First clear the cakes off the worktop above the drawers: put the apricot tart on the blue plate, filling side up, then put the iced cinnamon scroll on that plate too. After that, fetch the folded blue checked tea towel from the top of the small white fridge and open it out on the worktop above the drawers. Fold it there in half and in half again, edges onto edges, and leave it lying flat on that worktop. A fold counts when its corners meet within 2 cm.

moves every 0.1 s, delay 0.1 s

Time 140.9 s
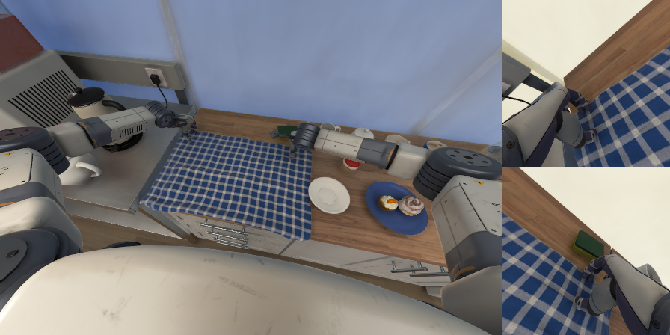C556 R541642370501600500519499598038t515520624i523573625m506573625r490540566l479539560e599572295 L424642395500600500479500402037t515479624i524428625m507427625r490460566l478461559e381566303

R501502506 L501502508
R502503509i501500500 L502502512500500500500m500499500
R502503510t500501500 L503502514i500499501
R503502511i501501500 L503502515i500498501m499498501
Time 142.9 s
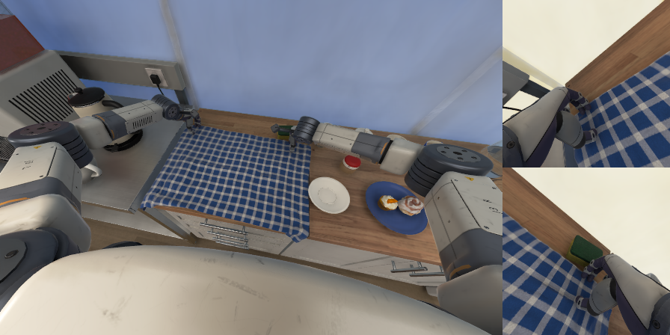C556 R542642378501600501519499598037t515521624i524573626m506573625r490540566l479539560e595572298 L426642405500600500480500402038t515479624i524426625m506427626r490460566l478461559e389569310

R501478496 L499478497i500501500
R500471488t500500499 L496470490
R500475475 L491475476i500502500m500500499
R501486461 L486486463
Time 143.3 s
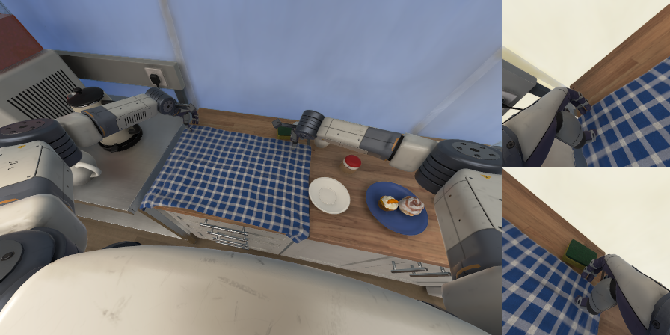C556 R542634375501600501519499598037t516521625i524573626m506573625r490540566l479539560e598568297 L425633402500600500480500402038t515479624i524426625m506427626r490460566l478461559e386565307

R501496451499501501500 L482497454
R501500447 L481501451
R501502446499501500500 L481501451e471487462
R501502445499501500500 L481501450
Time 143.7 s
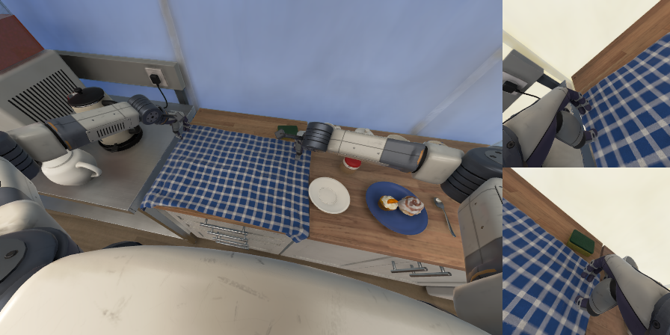C556 R543631359500600500520500598037t516521624i524573626m506573625r490540566l479539560e608567290 L419632387500600500480500402038t515479624i524427625m506427625r490460566l478461559e373562295

R501501448 L482501452
R501501452500501500500 L483501455
R501501459 L486501462
R501502469499501500500 L489502471
